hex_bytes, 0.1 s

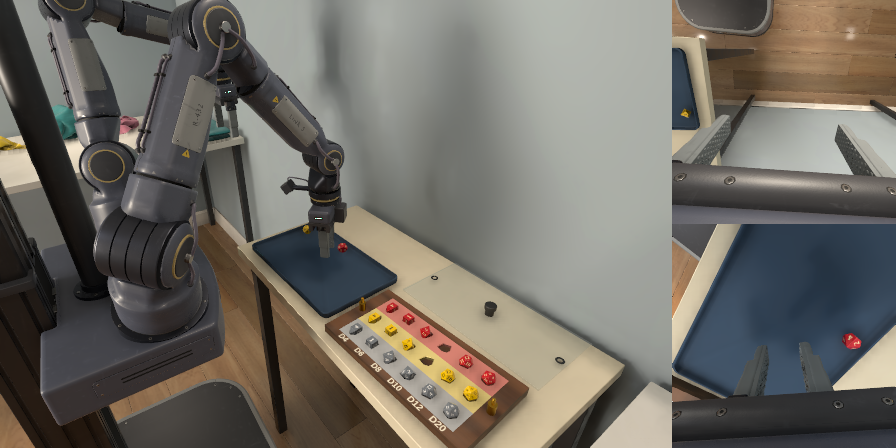R -32 515 797, 0 100 0, 24 0 97, 32. L -313 324 1130, 0 100 0, -53 0 85, 110. Base. Camera 1363, -1 49 87, 100 2 0

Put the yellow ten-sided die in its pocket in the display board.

8B58EE7FF8088098F9B58800800800800800800000800800800
